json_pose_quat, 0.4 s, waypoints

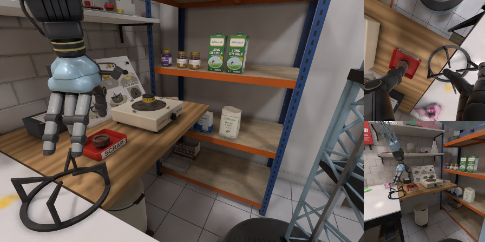R 660 -14 167, 3 -15 -99, -5 99 -15, 93, tips 0 -59 176, 30 125 157, 0 57 178, -30 124 157. Base. Camera 379 395 379, 9 -90 -43, -99 -10 1
{"arm": {"position": [0.660, -0.014, 0.167], "rotation": [0.015, -0.025, 0.997, -0.074], "gripper": 0.093, "thumb": [0.000, -0.059, 0.176], "index": [0.030, 0.125, 0.157], "middle": [0.000, 0.057, 0.178], "ring": [-0.030, 0.124, 0.157]}, "base": [0.000, 0.000, 0.000]}

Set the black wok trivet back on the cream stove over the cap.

{"arm": {"position": [0.676, 0.126, 0.156], "rotation": [0.019, -0.188, 0.977, -0.100], "ring": [-0.030, 0.124, 0.158]}}
